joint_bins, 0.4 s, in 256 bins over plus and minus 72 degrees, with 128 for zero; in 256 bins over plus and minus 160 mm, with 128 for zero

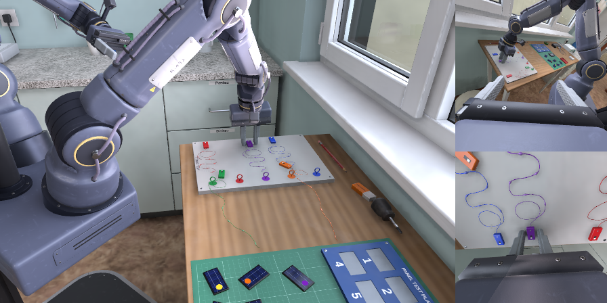R joints 19 40 13 96 -35 39 -29, 527 -264 16, 16 9 -98, -70 71 -5, 26. L joints -4 15 -8 115 54 70 73, 378 52 249, -4 -93 -38, -95 -7 29, 110. Torso joints 482. Camera -228 -743 500, 69 51 -50, 60 -80 0

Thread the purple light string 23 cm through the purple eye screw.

125 117 122 139 123 120 137 37 128 128 128 128 128 128 128 255 128
